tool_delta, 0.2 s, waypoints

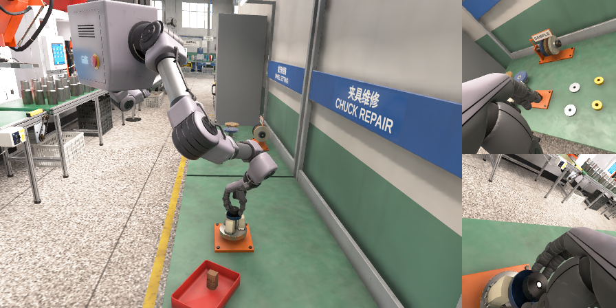R 38 557 956, 1 100 0, -74 1 68, 40, tips 15 20 125, 23 74 126, 5 74 125, -11 40 66, -27 37 59. L -290 335 1783, 0 100 0, -69 0 -72, 96, tips 15 12 123, 26 -105 124, 5 -106 125, -16 -106 122, -40 -102 103. Base. Camera 685, 2 34 94, 100 -4 0

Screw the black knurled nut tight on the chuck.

R500501500499501407489t500504499i500494500m500494500r500500501l500500500 L499500499 B500500500
